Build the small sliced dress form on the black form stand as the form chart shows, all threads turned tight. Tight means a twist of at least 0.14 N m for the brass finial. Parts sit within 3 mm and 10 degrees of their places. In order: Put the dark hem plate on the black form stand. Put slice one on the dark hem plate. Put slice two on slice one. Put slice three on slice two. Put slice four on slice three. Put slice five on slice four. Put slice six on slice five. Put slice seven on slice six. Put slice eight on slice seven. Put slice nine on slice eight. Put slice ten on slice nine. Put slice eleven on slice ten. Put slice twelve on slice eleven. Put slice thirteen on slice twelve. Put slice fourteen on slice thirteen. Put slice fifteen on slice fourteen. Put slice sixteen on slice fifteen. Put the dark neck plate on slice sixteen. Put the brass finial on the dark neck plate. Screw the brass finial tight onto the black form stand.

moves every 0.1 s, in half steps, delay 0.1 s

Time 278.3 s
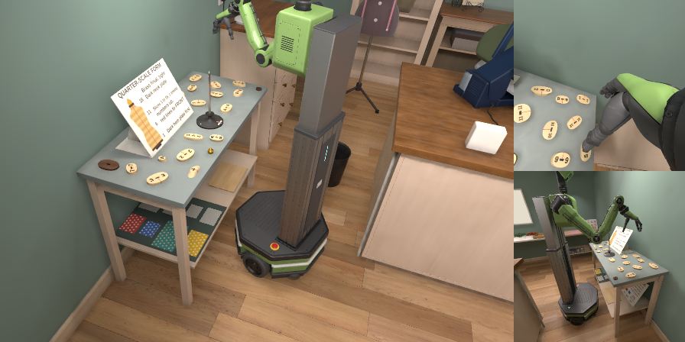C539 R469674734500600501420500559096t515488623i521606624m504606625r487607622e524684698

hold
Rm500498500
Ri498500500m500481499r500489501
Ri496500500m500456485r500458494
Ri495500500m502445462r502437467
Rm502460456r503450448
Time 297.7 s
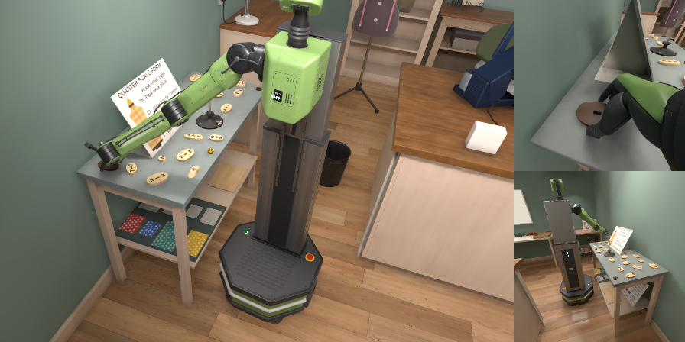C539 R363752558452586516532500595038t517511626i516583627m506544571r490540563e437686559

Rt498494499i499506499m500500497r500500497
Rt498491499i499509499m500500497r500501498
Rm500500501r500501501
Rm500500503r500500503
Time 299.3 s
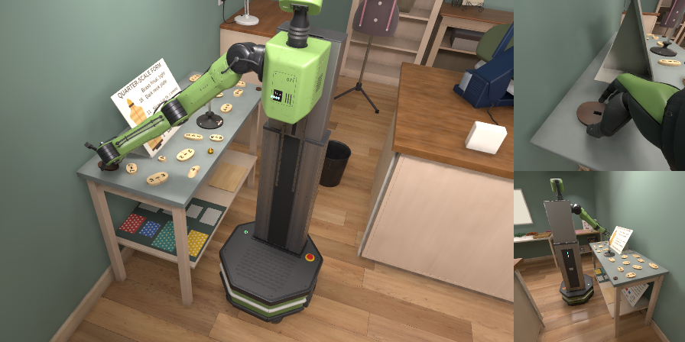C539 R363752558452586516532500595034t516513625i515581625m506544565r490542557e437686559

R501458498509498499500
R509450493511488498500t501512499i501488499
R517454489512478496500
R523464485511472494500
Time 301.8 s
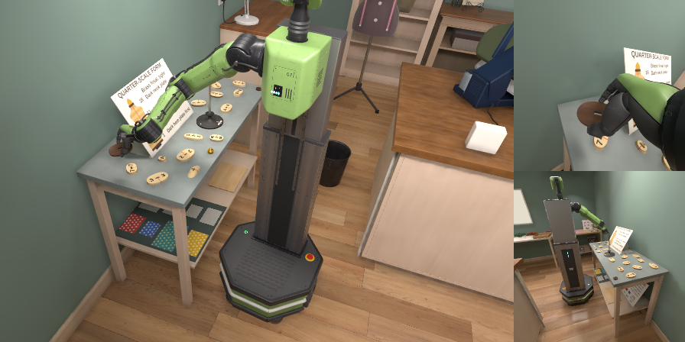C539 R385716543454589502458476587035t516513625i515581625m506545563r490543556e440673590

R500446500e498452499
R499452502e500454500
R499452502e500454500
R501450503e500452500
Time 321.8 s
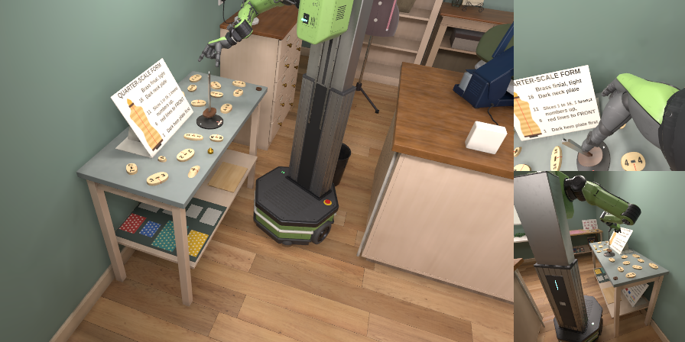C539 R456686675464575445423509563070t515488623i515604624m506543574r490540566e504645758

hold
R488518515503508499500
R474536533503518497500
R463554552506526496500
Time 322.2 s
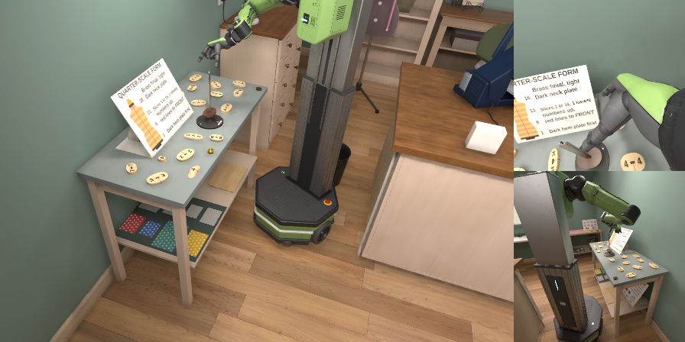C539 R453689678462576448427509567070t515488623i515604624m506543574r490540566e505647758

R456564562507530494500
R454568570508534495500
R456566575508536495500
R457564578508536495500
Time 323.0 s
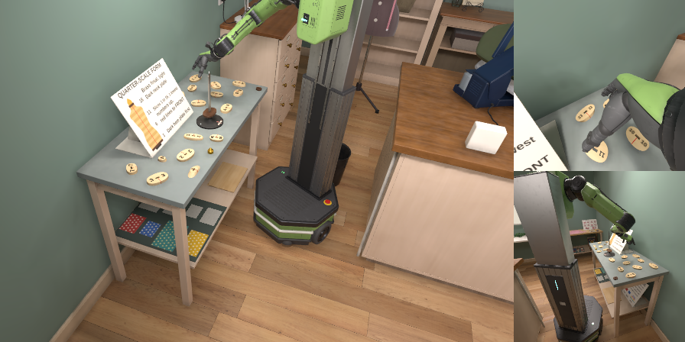C539 R435716710450584478467504594070t515488623i515604624m506543574r490540566e510656754

R472554590509536499500
R475552591509536499500
R479550593509536499500
R485548595509538499500
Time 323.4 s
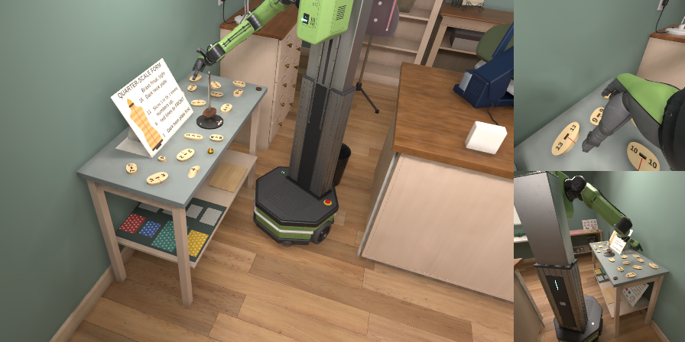C539 R430728730447585497492499600070t515488623i515604624m506543574r490540566e510661749

R489546594509538499500
R495544595509540499500
R501540592508540501500
R508536589508538501500
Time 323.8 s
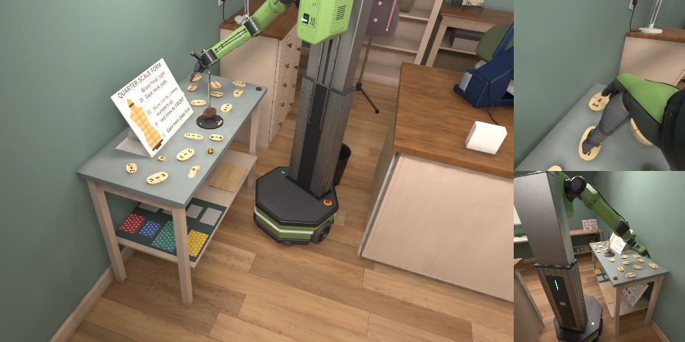C539 R428737750450585516520494598070t515488623i515604624m506543574r490540566e507665743

R510532583506538500500
R513524567506532500500
R510514545504522500500
R508506524503512499500
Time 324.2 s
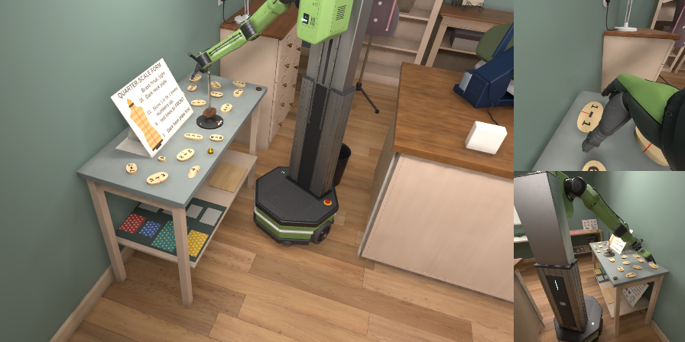C539 R430743764455584529541490591070t515488623i515604624m506543574r490540566e503667737

hold
hold
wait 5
R497504503
R493512506496500499500
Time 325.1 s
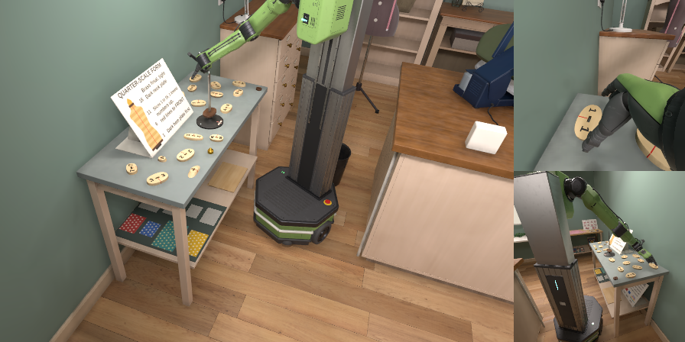C539 R431743765455584531543490590070t515488623i515604624m506543574r490540566e503667736

R491518507494502498500
R490522509494502500500
R488522508494500500500
R491522507492500499500
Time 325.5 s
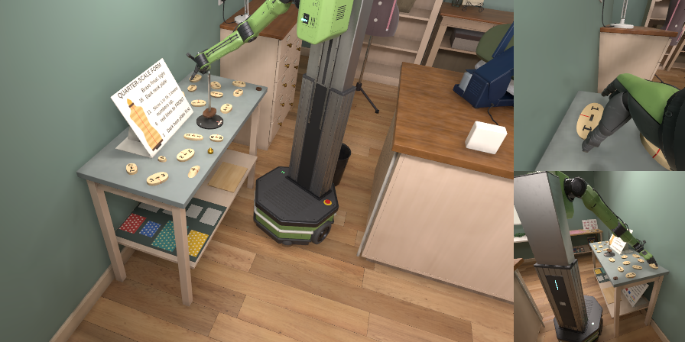C539 R429747767456585528543493590070t515488623i515604624m506543574r490540566e499668731

R492522505492500499500
R492520505493498502500
R494514504493498502500
R497510503
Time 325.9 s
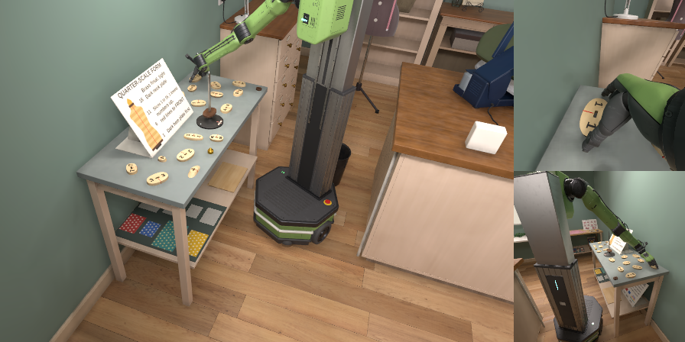C539 R427752768456587523542498591070t515488623i515604624m506543574r490540566e496668727

hold
hold
R500500500
hold
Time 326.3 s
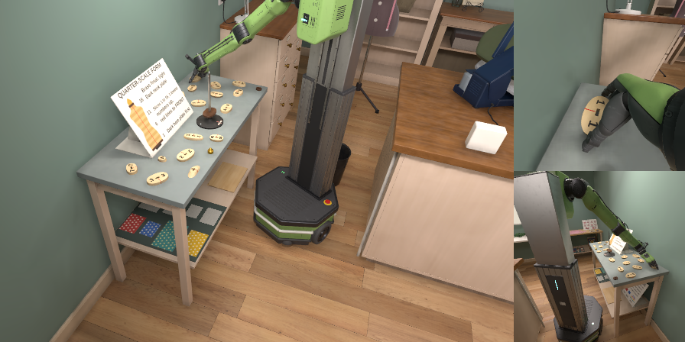C539 R427753768456587522542499591070t515488623i515604624m506543574r490540566e495668726

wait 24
Rt500511501i500493501
Rt500516501i500488501
Rt500514500i500489500
Rt500502501i501500500
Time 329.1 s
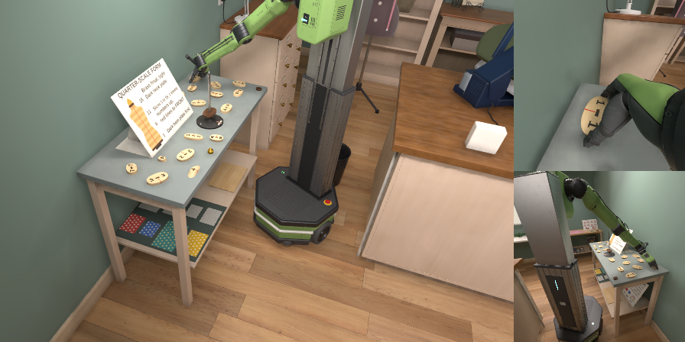C539 R427753768456587522542499591059t515496624i515598626m506543574r490540566e495668726

Rt499503502i500495503m500500498r500500498
Rt499508502i500488503m500500497r500500497
R500494500503500499500m500500497
R499480497507500498500t500511502i501490502m500500497r500500497
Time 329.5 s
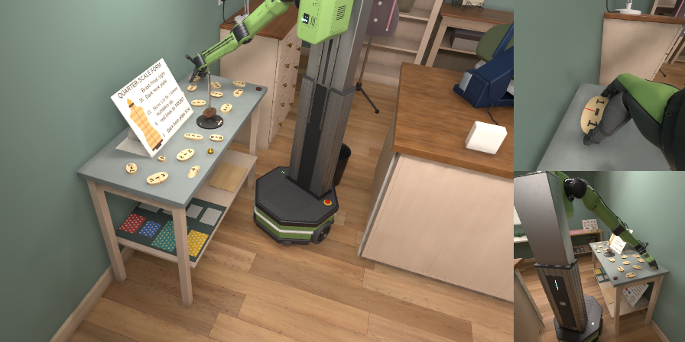C539 R427752768456587522543499591060t515495625i515597626m506543572r490540564e495668726

R497468497509496499500i500494501m500500497r500500497
R493464495509488504500m500500497
R491470490505476504500t501514502m500500497r500500497
R489482485501466503500
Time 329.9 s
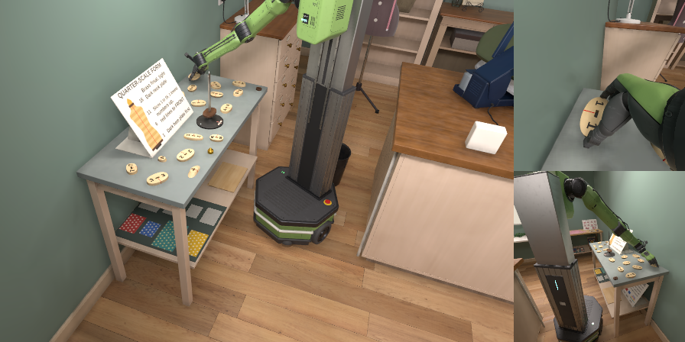C539 R425746768454585524537494593061t515493624i515595627m506543568r490540561e500667734

R486488482499462502500m500500497r500501497
R486492480497460501500
R487490478497460501500
R489488474498460499500t500514502m500501498r500501498
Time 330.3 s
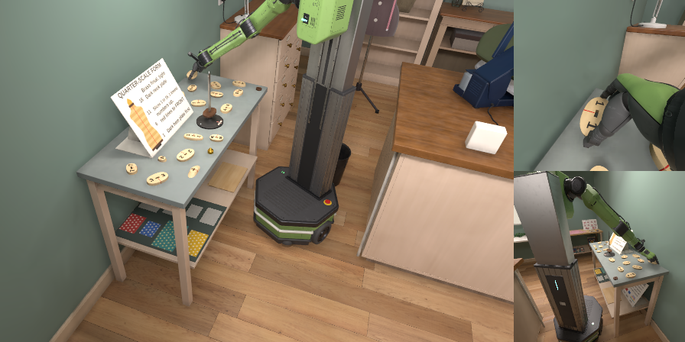C539 R422744763449585510511495599061t515493624i515596627m506543565r490541557e506664743

R490488470498460499500
R491486469496460499500
R493486467496460499500
R493482463496460499500
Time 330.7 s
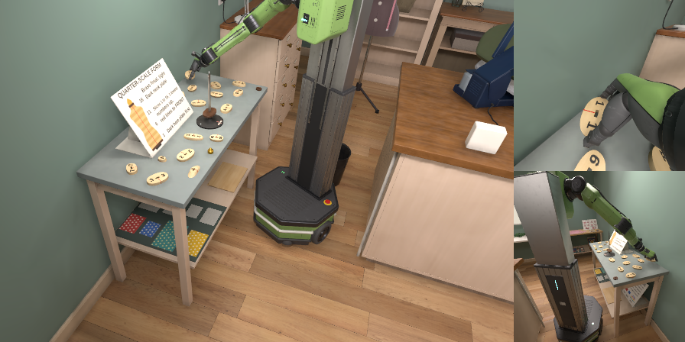C539 R420741757449586494483497598062t515493624i515596626m506544563r490542556e508658751

R494482459496460499500
R497480458496460499500
R498480456499460497500
R498478454499460497500
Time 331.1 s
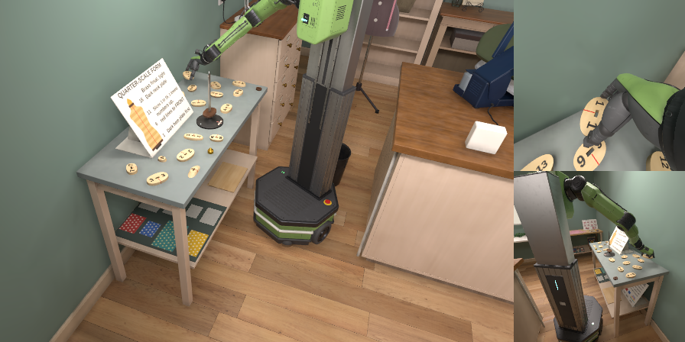C539 R420737748454586478455499589062t515494624i515596626m506544563r490542556e508652756

R500478451497460497500
R502478449496460499500
R503476448497460497500
R504474446497460497500
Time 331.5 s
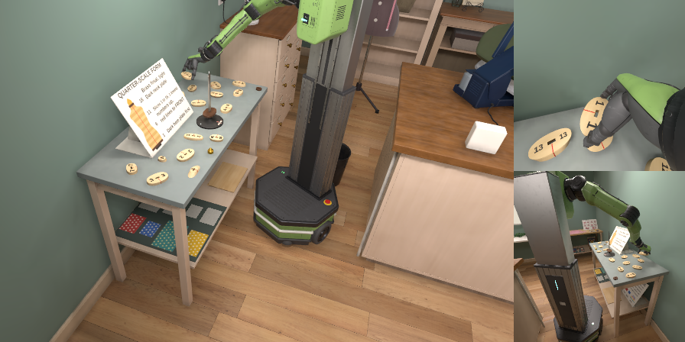C539 R420733737463586465432501573062t515494624i515596626m506544563r490542556e506644760

R505474444497460497500
R505474442496462499500
R505478453498468499500
R502486473498482499500
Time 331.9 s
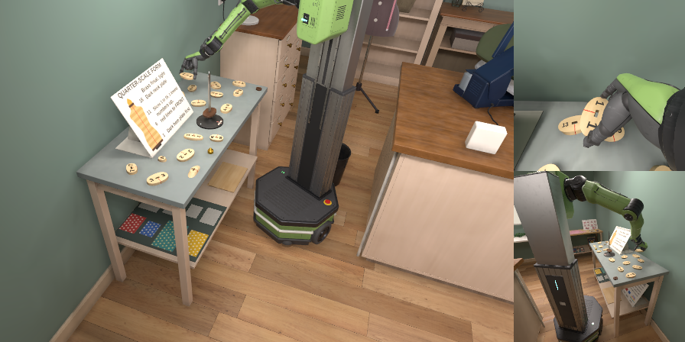C539 R422728725476586455414503552062t515494624i515596626m506544563r490542556e502637761

hold
hold
hold
R505488476498484499500
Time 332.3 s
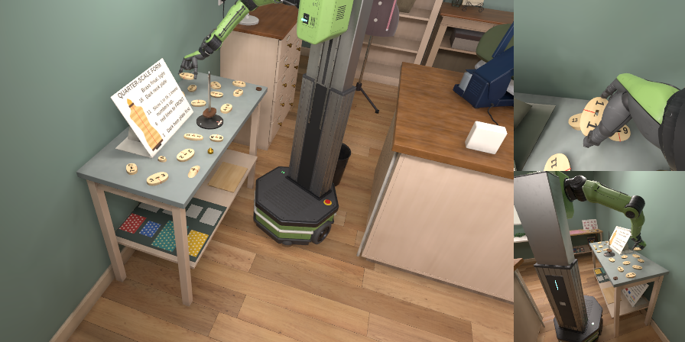C539 R422726723479586453412504547061t515494624i515596626m506544563r490542556e502637762

R508474452498468499500
R509466437498460499500
R510466435498460499500
R512466436496460499500
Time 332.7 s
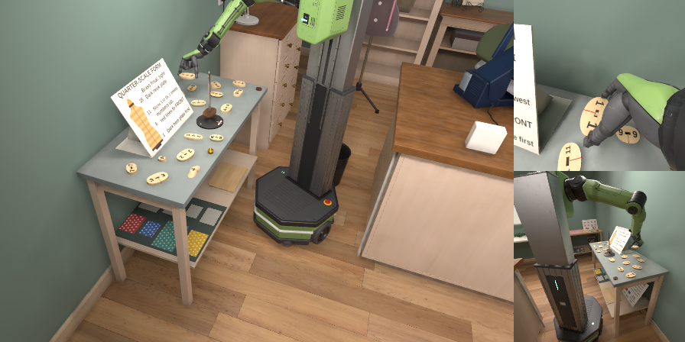C539 R424721711492585448403505524061t515494624i515596626m506544563r490542556e497630761

R513464439496460499500
R516464437496460499500
R516460436496460499500
R516460436498460499500
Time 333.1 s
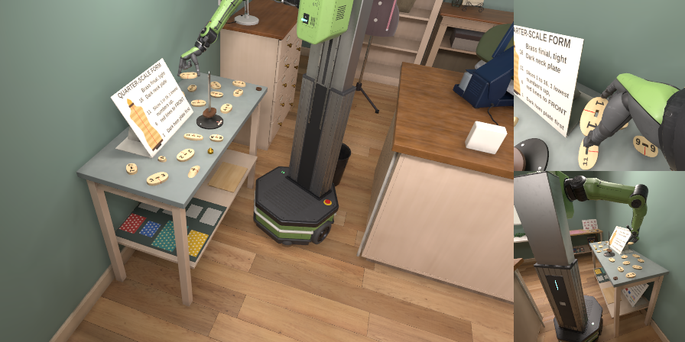C539 R428713699508584446400506495061t515494624i515596626m506544563r490542556e490622758

R518458436497460501500
R520458437496460500500
R521456440496462500500
R523452440496460500500
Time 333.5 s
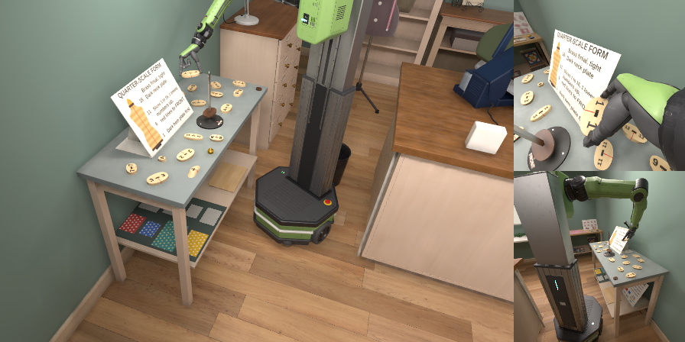C539 R432704686522583449406505467061t515494624i515596626m506544563r490542556e484614754

R523452440497460501500
R524450443497460501500
R528448444497460501500
R532448446496460500500
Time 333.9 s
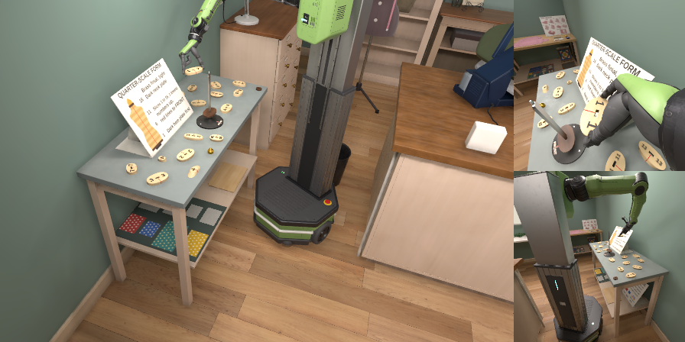C539 R438694674535583456419504442061t515494624i515596626m506544563r490542556e478605747

R533446448495460502500
R534446451497460503500
R535444454497460501500
R536442456497460501500
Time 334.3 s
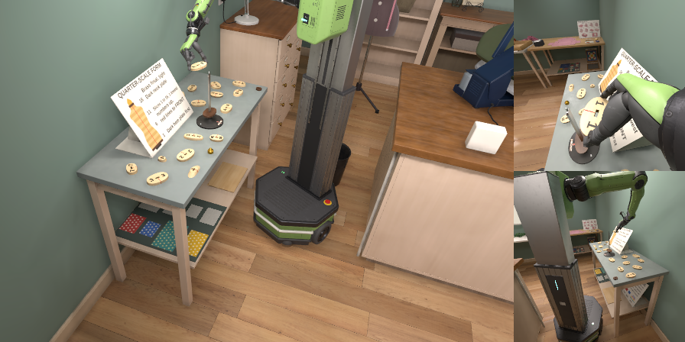C539 R445683664545582466439501421061t515494624i515596626m506544563r490542556e474596740

R537442459497460501500t501515502i500495501m500501500r500501500
R540442462499460502500
R541442467499462502500
R535450475499470502500
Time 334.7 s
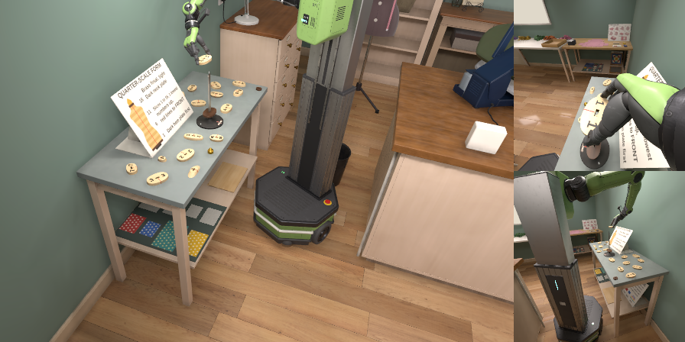C539 R454671657552583480463500407054t516500625i515593627m506545563r490543556e471586732

R528464483499478502500t500508501i501495501
R517482494499488502500t499502500i500499500
Rt499493498i500511497m500498511r500497510
Rt499494498i499504497
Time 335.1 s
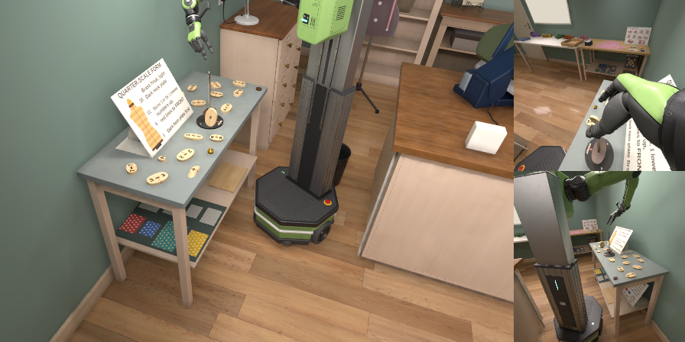C539 R458666655553584485473499404044t515507626i515587628m506544565r490542558e471582729

Rt500497498i500503497r500498508
Rt500502500i500498498r500500503
Rt500504500i500504499
Rt500510500i500497500m500500499r500500499
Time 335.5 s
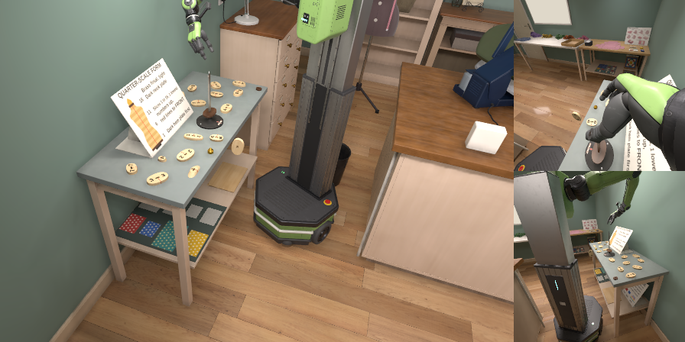C539 R458667655553583485473499404047t515505625i515591625m506543574r490540566e471582730

Rt500501500m500500501r500500501
Rt500502500i500495500m500501500r500500499
Rt500496500i500499500m500500501r500500501
Rt500498500
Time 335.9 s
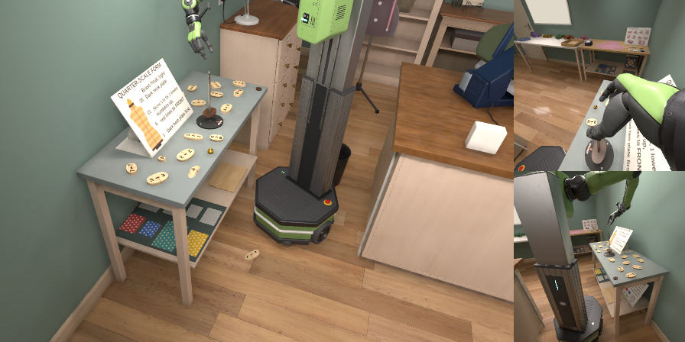C539 R457667655553583485473499404042t515508624i515587625m506544574r490540566e471582730

hold
hold
hold
hold
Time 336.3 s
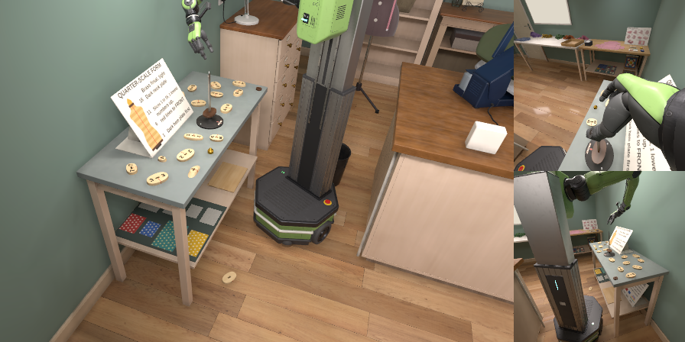C539 R457667655553583485473499404043t515507625i515587626m506543575r490540566e471582730

hold
hold
R488500493505508504500
R471500487508516507500
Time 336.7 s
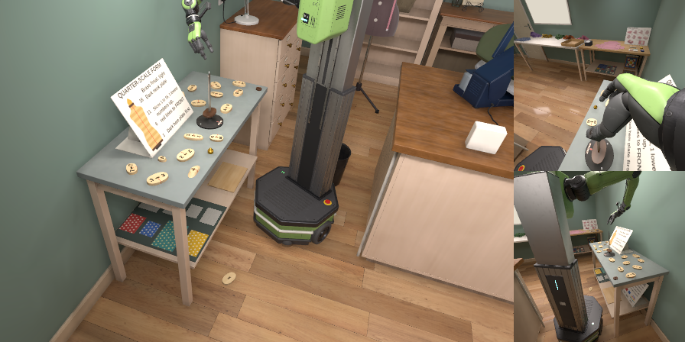C539 R457667655552584484471500404043t515507625i515587626m506543575r490540566e471581729

R454498480511526511500
R443496476512532513500
R437494474511536515500
R439490474509536516500
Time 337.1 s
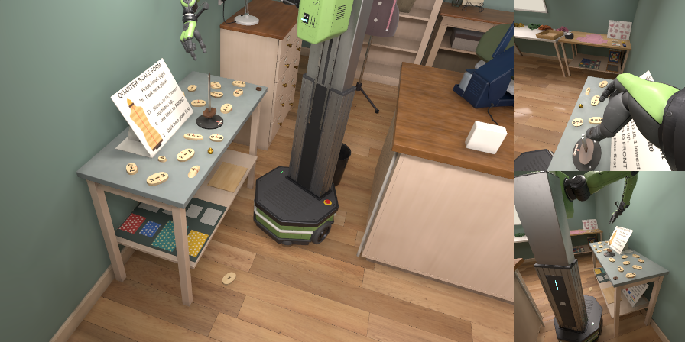C539 R445666650541589482452504413043t515507625i515587626m506543575r490540566e470577724

R450490480506528513500
R463490486505520510500
R479496492502512507500
hold
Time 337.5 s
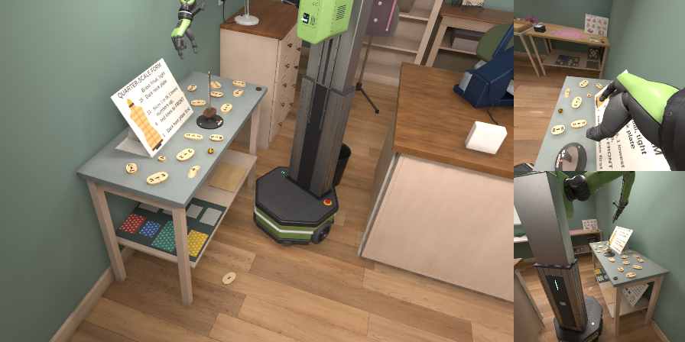C539 R437665647531593479438503421043t515507625i515587626m506543575r490540566e470573720

R500500500
hold
R505502498
R523510492504494501500
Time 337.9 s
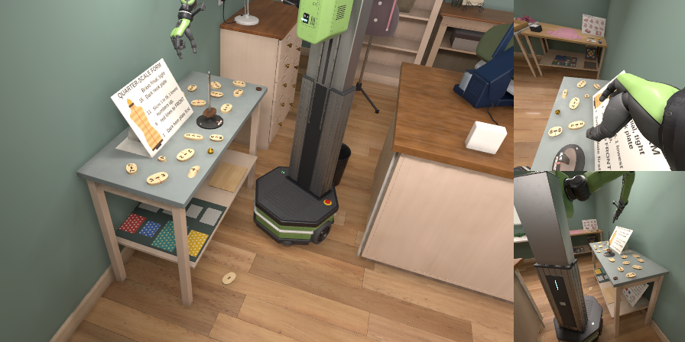C539 R437665647530593479438502422043t515507625i515587626m506543575r490540566e470573720

R544522485509488504500
R567532481513482505500
R584538481514478508500
R595538488514476508500
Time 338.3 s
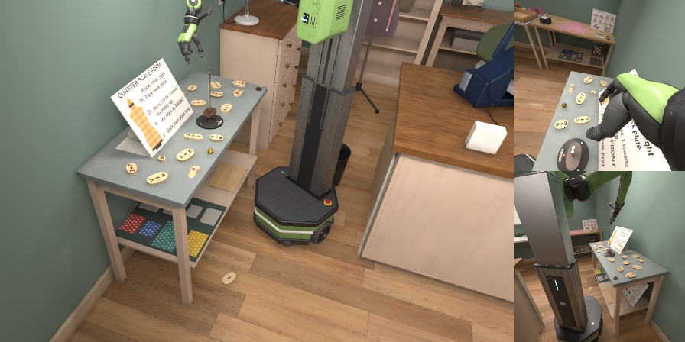C539 R449671644529595490447507415043t515507625i515587626m506543575r490540566e470570714

R597538495515476506500
R595534503515476506500
R598532508515474506500
R598528512514476503500
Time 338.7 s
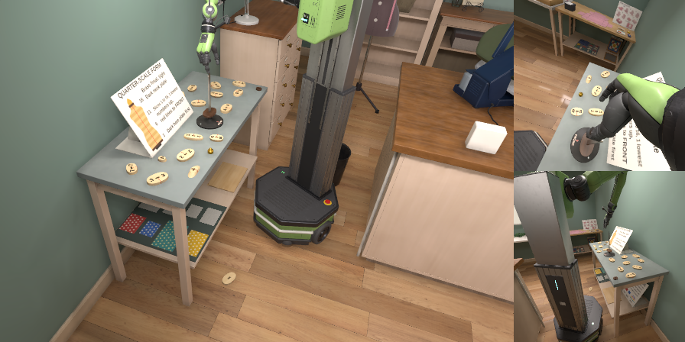C539 R469678645524597504462514408043t515507625i515587626m506543575r490540566e469568705

R598524519514476503500
R598520525514474503500
R594516530514474503500
R577510528512480502500
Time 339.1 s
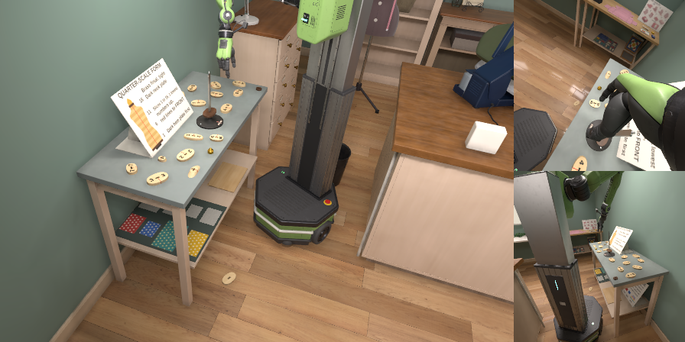C539 R489683650520596518478522405043t515507625i515587626m506543575r490540566e469566695

R554506521508486501500
R527502513504492500500
hold
hold
